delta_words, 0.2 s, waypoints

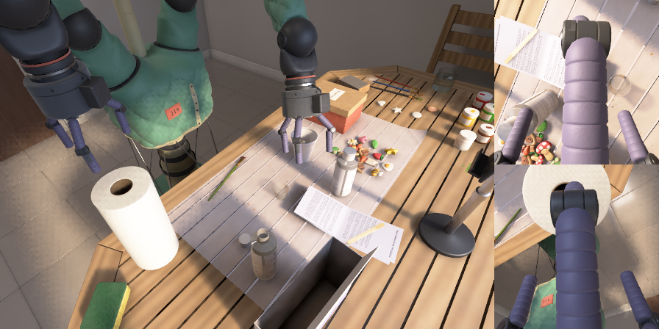R -282 316 379, 0 100 0, -67 0 -75, 102. L 100 443 472, 6 88 -47, -98 -3 -18, 102. Camera 624, -5 70 71, 100 6 0

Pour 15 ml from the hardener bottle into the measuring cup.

R right 0 open 1 L left 31 down 32 near 50 tipnear 10 cw 10 tipright 9
